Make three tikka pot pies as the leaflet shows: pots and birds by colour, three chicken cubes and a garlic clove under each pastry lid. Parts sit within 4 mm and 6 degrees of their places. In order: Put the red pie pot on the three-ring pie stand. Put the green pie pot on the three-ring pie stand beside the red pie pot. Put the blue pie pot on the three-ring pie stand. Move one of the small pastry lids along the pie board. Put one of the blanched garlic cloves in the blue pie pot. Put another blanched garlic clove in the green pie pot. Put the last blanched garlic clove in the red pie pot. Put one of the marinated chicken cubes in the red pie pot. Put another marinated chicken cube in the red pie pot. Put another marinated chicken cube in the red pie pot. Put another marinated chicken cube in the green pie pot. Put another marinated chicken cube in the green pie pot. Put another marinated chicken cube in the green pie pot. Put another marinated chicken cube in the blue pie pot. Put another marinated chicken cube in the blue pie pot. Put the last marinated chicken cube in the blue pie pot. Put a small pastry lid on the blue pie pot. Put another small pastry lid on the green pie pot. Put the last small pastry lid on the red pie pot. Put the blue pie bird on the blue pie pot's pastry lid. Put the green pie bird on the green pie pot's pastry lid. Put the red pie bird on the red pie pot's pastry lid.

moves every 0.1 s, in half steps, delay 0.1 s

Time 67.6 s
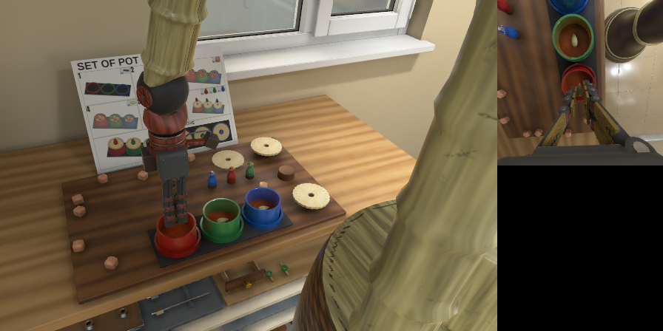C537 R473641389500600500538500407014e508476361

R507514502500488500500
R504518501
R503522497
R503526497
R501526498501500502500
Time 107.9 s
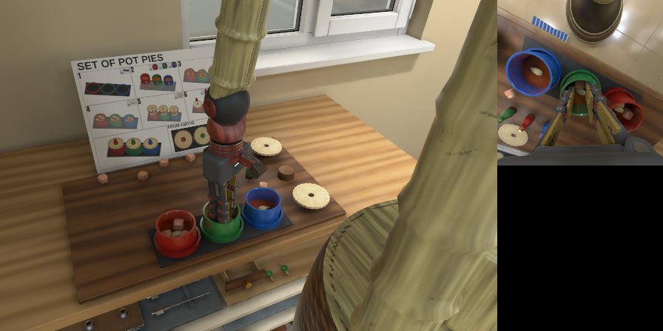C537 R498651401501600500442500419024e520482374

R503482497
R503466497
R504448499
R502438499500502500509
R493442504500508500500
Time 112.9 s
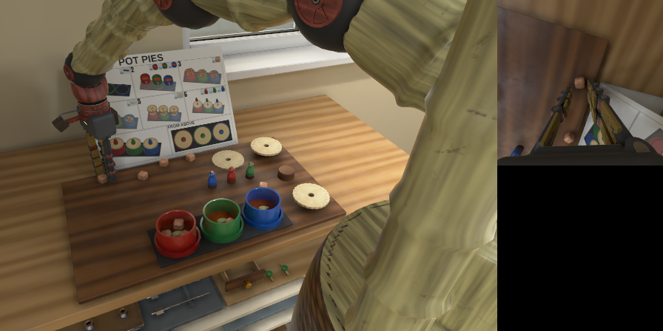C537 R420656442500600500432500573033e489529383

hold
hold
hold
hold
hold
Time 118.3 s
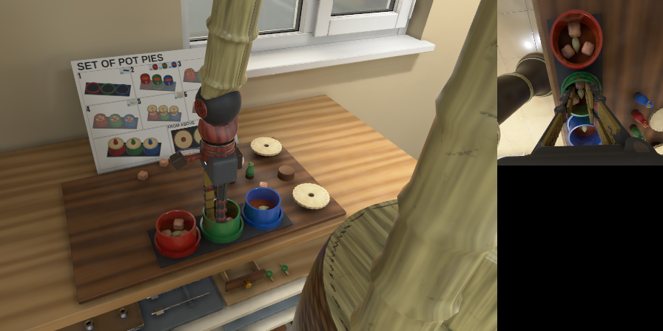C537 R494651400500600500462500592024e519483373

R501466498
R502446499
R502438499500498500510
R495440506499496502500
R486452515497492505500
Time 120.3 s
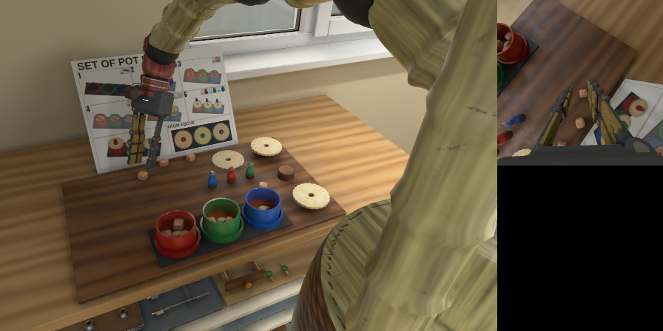C537 R442648444482590460410501543034e508525399

R502508499501500502500
hold
hold
hold
Re502540491
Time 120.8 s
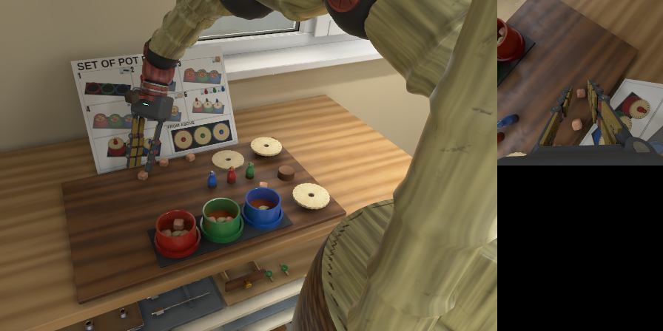C537 R442650444481590460409500543034e508530400

R503496497
hold
hold
hold
hold
R502498499500494500500
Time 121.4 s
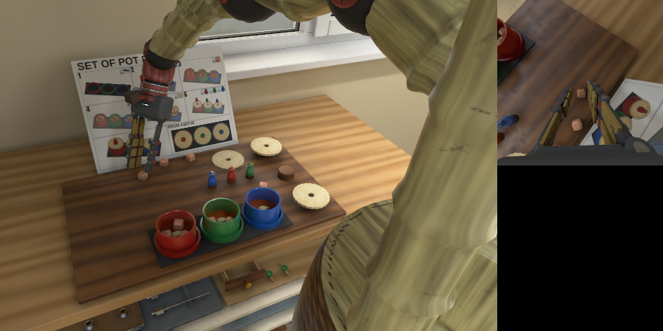C537 R442650444481590460410500543034e508531399

R502500499500488500500
R502502499500484500500
R502502499500486500500
R501506498500490500500
R503512497
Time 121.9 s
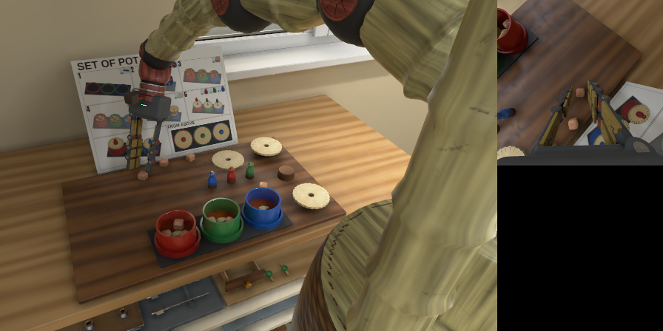C537 R442651445486590458406501534034e507536400

R503512497
R503510497
R503506497e501540498
Re501536498
R503498497
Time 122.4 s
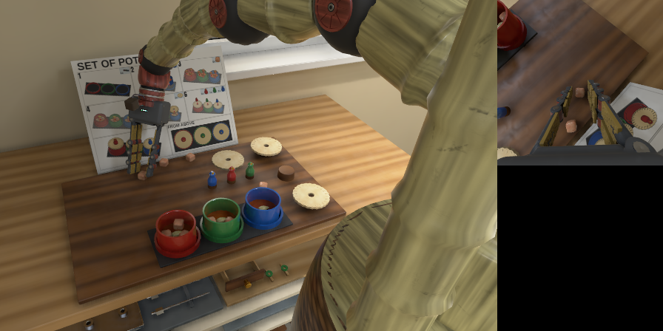C537 R442655445486590458405500532034e507540400

hold
hold
R503496497501500502484
hold
hold
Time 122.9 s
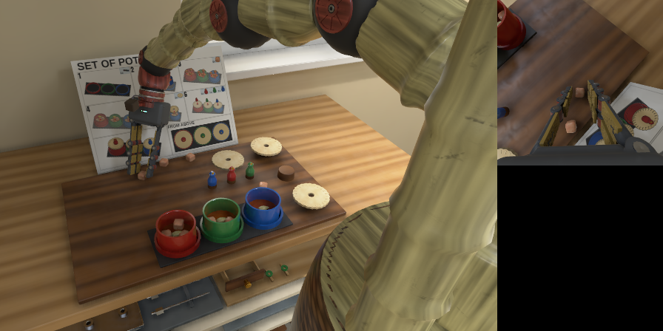C537 R441655445486590458405500532034e507541399

hold
hold
hold
hold
hold
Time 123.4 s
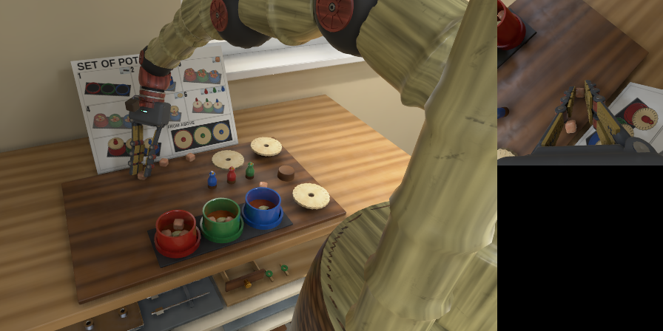C537 R441655445486590458405500532021e507541399

hold
R503494497500500500497
hold
R503496497
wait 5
R505494494
hold
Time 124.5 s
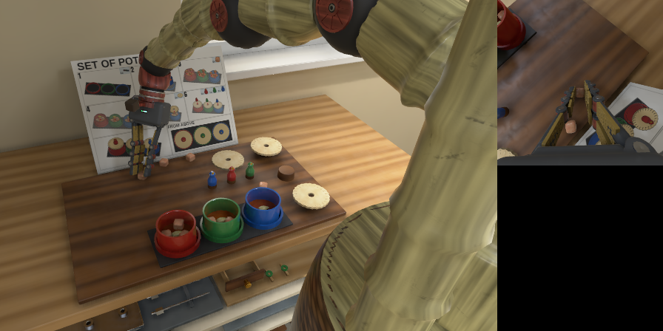C537 R441655445486590458405500532020e507541399

hold
hold
R505480496
R507462496502500499500
R519438486506498498500
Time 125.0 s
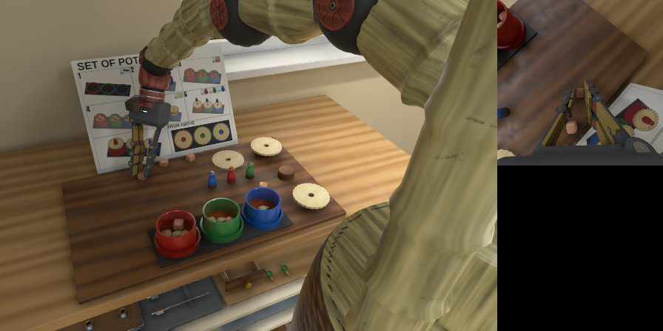C537 R442654444486590458405500532020e507539399

R537428470508496498500
R554428458511494497500
R570440447513490494500
R580452438517488493500
R585462435519488494500
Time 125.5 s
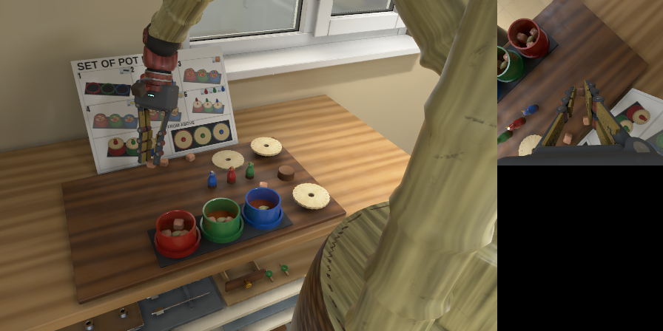C537 R452639437489593466404499528020e511511392

R590472431519488494500
R594482430519488494500
R596490429519488494500
R595496427521486494500
R591500428521486494500
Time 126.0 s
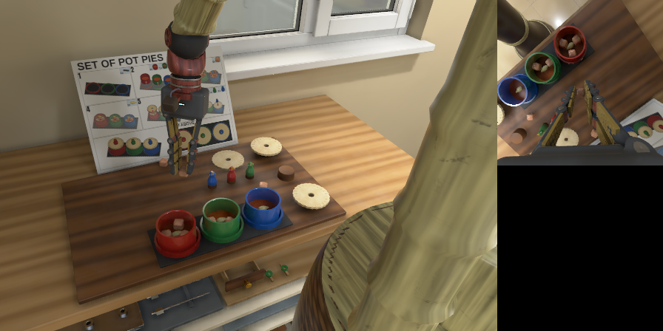C537 R475633419495598483402498518020e522485376

R588504432519488494500
R573510444515490495500
R551516462510492497500
R529514479506496498500
hold
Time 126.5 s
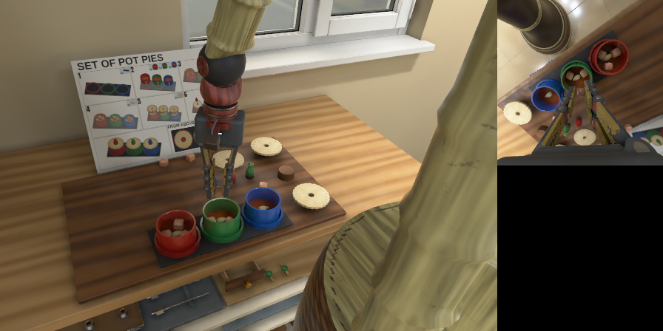C537 R495635404499600499400499508020e529475364

R503498497
hold
hold
hold
hold
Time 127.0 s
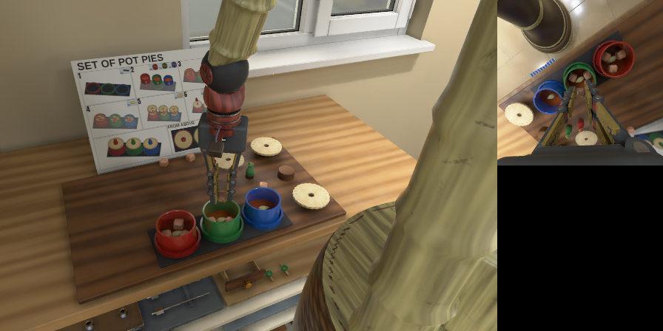C537 R496636403500600500400500508020e530475363

hold
hold
hold
R502498501
hold
hold
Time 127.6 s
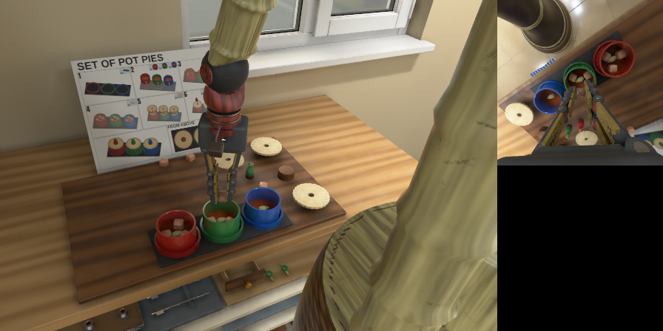C537 R496637404500600500400500508020e529475363

hold
R502502501
R504508505
R503514503
R502518501
R502522499
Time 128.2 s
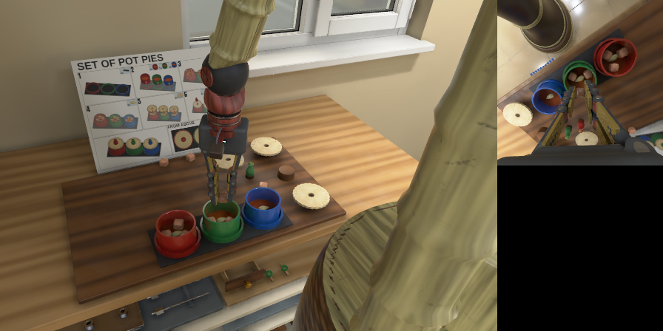C537 R497639404500600500400500508020e529477365

R501524498
R503524497
R503524497
R502520499
R502516499
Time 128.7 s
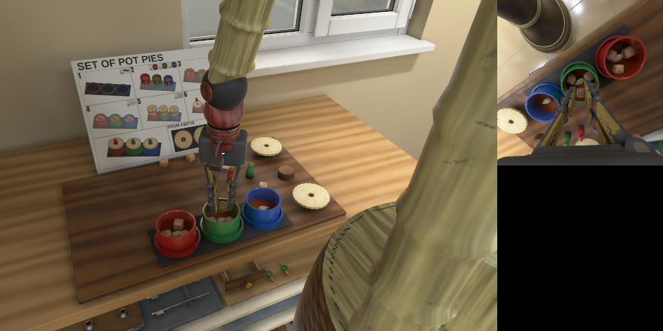C537 R496646404500600500400500508020e526482368

R502508499
R502502499500500500504
hold
hold
hold
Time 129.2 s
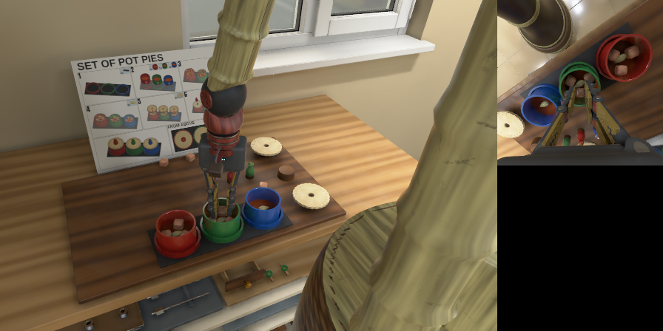C537 R496649404500600500400500508020e525485369

hold
hold
hold
hold
hold
R502482499
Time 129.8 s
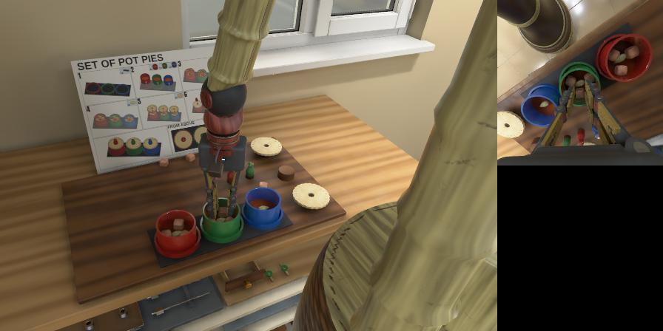C537 R496649404500600500400500508023e525485369

R502462499500500500510
R501436502
R497420505501496502500
R486420521500482500500
R469432541500468500500
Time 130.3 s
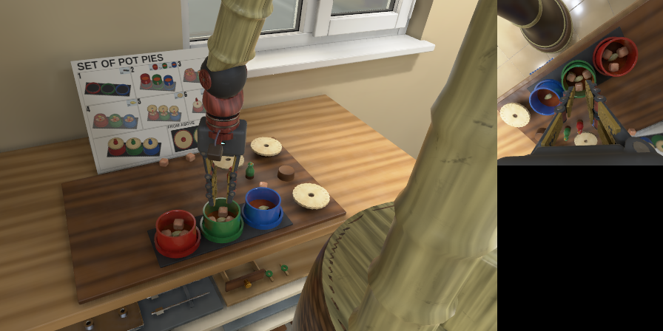C537 R496637405500600500400500507024e529476364

R447458566499452498500
R433480583499438498500
R427494591499432498500
R427498591500432500500
R429506589502432501500
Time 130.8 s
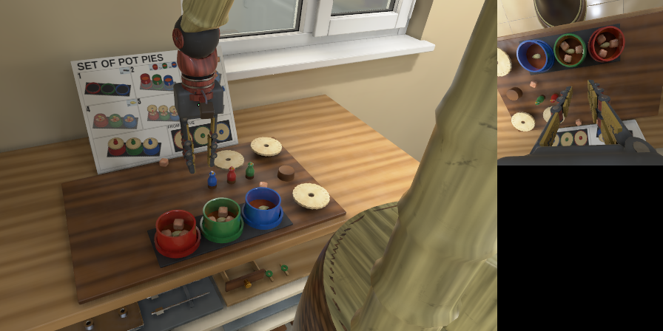C537 R481628423501600499408500461034e524478370

R431518588502432501500
R430542586502432501500
R430564586501434502500
R436572580501440502500
R441568574503444503500
